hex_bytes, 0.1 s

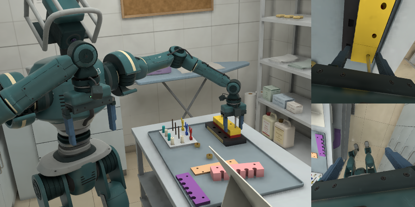R -186 344 776, 0 100 0, -75 0 -66, 110. L 333 652 1429, 0 100 0, 97 0 24, 67. Base. Camera 1573, -2 33 94, 100 6 0

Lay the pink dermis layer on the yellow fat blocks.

8008008008008008000008008017E1800800800628800800800
